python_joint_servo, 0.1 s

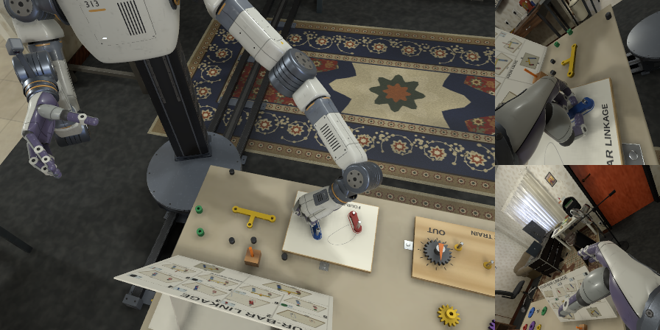R joints 31 1 -20 133 4 -83 96, 553 -35 431, 55 81 -21, 82 -57 -7, 96, tips 15 -12 123, 21 106 124, 4 106 125, -13 107 122, -28 104 102. L joints 49 39 -34 29 88 -90 -114, 557 438 8, 0 -3 -100, -2 100 -3, 9, tips 18 -30 106, 18 -62 107, 6 -45 62, -10 -43 56, -22 -42 51. Torso joints 676. Base. Camera 1022 315 949, -58 -3 -82, 9 99 -10
right.servo_j([0.535, 0.017, -0.348, 2.315, 0.062, -1.452, 1.668])
right.gripper.move(0.096)
right.move_thumb(0.015, -0.012, 0.123)
right.move_index(0.021, 0.106, 0.124)
right.move_middle(0.004, 0.106, 0.125)
right.move_ring(-0.013, 0.107, 0.122)
right.move_little(-0.028, 0.104, 0.102)
left.servo_j([0.861, 0.675, -0.595, 0.505, 1.544, -1.575, -1.987])
left.gripper.move(0.009)
left.move_thumb(0.018, -0.030, 0.106)
left.move_index(0.018, -0.062, 0.107)
left.move_middle(0.006, -0.045, 0.062)
left.move_ring(-0.010, -0.043, 0.056)
left.move_little(-0.022, -0.042, 0.051)
torso.move(0.676)
base.move(0.000, 0.000, 0.000)

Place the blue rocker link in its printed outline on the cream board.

right.servo_j([0.535, 0.017, -0.348, 2.316, 0.062, -1.453, 1.668])
left.servo_j([0.832, 0.718, -0.577, 0.621, 1.559, -1.595, -1.914])
left.gripper.move(0.016)
left.move_thumb(0.018, -0.025, 0.107)
left.move_index(0.017, -0.068, 0.107)
left.move_middle(0.006, -0.044, 0.069)
left.move_ring(-0.010, -0.041, 0.060)
left.move_little(-0.022, -0.040, 0.054)
